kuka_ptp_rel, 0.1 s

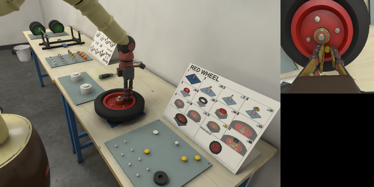R joints -28 25 24 87 0 44 -161, 572 283 70, 0 0 -100, -16 99 0, 19. Torso joints 235. Base. Camera 461 -579 612, 18 84 -52, 98 -19 3

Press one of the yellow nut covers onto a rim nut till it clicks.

PTP_REL {A1 0.00, A2 0.12, A3 0.03, A4 -0.07, A5 0.00, A6 -0.06, A7 0.00}
GRIP(10.7)
